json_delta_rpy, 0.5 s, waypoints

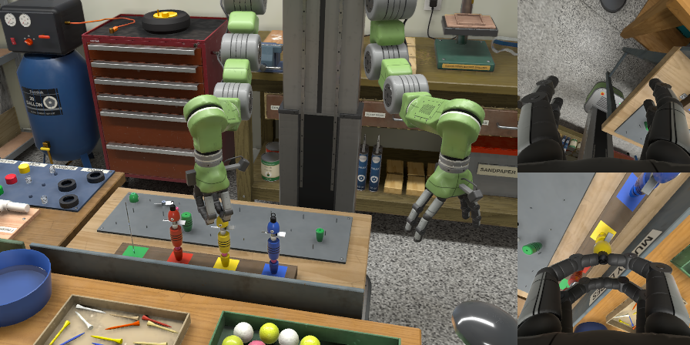R 628 -140 168, 0 0 -100, 79 62 1, 6, tips 19 -11 131, 18 11 131, -18 5 129, -18 -5 129. L 539 366 162, 0 0 -100, 53 -85 -1, 126, tips 18 74 147, 18 -74 147, -18 -74 147, -18 74 147. Base. Camera 1589 223 871, -84 -22 -50, -24 97 -2

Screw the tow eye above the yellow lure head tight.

{"right": {"position": {"x": -1.8, "y": 1.6, "z": 0.0}, "rotation": {"roll": -0.5, "pitch": 0.2, "yaw": 6.1}, "grip": 0.09, "thumb": {"thumb_x": 0.0, "thumb_y": -3.6, "thumb_z": -0.5}, "index": {"index_x": 0.0, "index_y": 3.0, "index_z": -0.1}, "middle": {"middle_x": 0.0, "middle_y": 3.2, "middle_z": -0.1}, "ring": {"ring_x": 0.0, "ring_y": -3.2, "ring_z": 0.0}}, "left": {"position": {"x": -1.1, "y": 0.0, "z": 0.6}}}
